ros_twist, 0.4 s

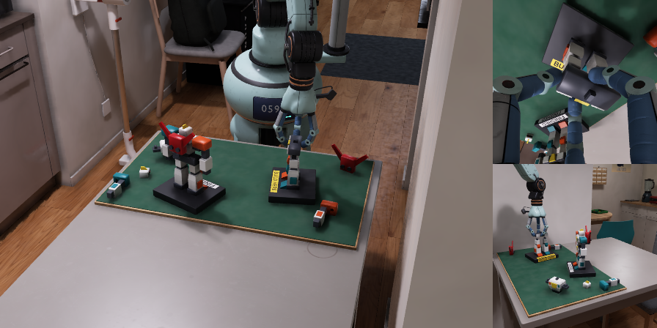R 439 23 904, -4 -4 -100, 98 -20 -3, 35, tips 0 -24 146, 23 13 146, -22 13 146. Base. Camera 1769 -138 1603, -86 2 -50, 3 100 0

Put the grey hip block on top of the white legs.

twist: {linear: {x: -0.003, y: 0.000, z: -0.020}, angular: {x: 0.00, y: -0.05, z: 0.04}}
gripper: {position: 0.020}
thumb: {thumb_x: 0.000, thumb_y: 0.000, thumb_z: 0.000}
index: {index_x: 0.000, index_y: 0.000, index_z: 0.000}
middle: {middle_x: 0.000, middle_y: 0.000, middle_z: 0.000}
cmd_vel: {linear: {x: 0.000, y: 0.000}, angular: {z: 0.000}}
